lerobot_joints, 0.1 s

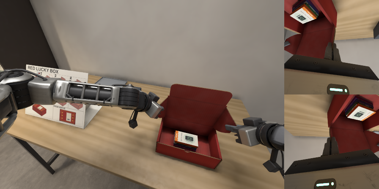R joints 82 68 -103 116 41 -34 44, 509 -229 162, 68 30 -66, -47 88 -8, 2. L joints 82 40 -98 110 38 -45 52, 528 52 182, 64 -41 -65, 61 79 10, 2. Torso joints 436. Base. Camera 124 23 545, 78 21 -59, 26 -97 0
{"right_j1.pos": 82.2, "right_j2.pos": 68.1, "right_j3.pos": -103.2, "right_j4.pos": 116.4, "right_j5.pos": 40.8, "right_j6.pos": -33.6, "right_j7.pos": 44.2, "right_grip.pos": 2, "left_j1.pos": 81.7, "left_j2.pos": 40.3, "left_j3.pos": -98.0, "left_j4.pos": 110.4, "left_j5.pos": 37.7, "left_j6.pos": -45.5, "left_j7.pos": 51.9, "left_grip.pos": 2, "t1.pos": 436.0, "forward.pos": 0.0, "left.pos": 0.0, "turn_left.pos": 0.0}

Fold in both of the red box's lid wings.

{"right_j1.pos": 74.1, "right_j2.pos": 64.3, "right_j3.pos": -97.5, "right_j4.pos": 121.3, "right_j5.pos": 22.7, "right_j6.pos": -47.9, "right_j7.pos": 68.1, "right_grip.pos": 1, "left_j1.pos": 76.6, "left_j2.pos": 35.8, "left_j3.pos": -94.5, "left_j4.pos": 113.1, "left_j5.pos": 26.0, "left_j6.pos": -59.7, "left_j7.pos": 67.8, "left_grip.pos": 0, "t1.pos": 435.5, "forward.pos": 0.0, "left.pos": 0.0, "turn_left.pos": 0.0}
